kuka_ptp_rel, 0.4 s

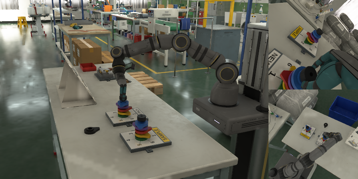R joints 36 53 18 55 23 81 -107, 545 -140 116, 0 0 -100, 22 97 0, 18, tips 13 18 104, 13 61 105, 6 36 62. Torso joints 512. Base. Camera 942 1053 585, -34 -88 -32, -93 36 0

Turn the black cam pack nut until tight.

PTP_REL {A1 -0.88, A2 -19.26, A3 -4.33, A4 30.82, A5 11.65, A6 -36.31, A7 26.57}
GRIP(2.4)
SET_thumb({thumb_x 1.7, thumb_y 9.5, thumb_z -3.2})
SET_index({index_x 1.4, index_y -7.9, index_z -3.3})
SET_middle({middle_x 0.0, middle_y 0.1, middle_z -2.7})
